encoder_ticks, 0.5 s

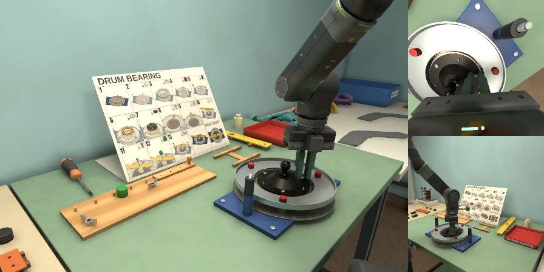R joints 53 33 106 0 41 -162, 246 -354 905, 0 0 -100, -94 -34 0, 13. Torso joints 464. Base. Camera 320 348 1239, 24 -91 -34, -96 -27 2
2649,2424,3250,2047,2516,201,13,464,0,0,2048

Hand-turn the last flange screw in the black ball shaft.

2650,2426,3249,2048,2518,381,0,464,0,0,2048
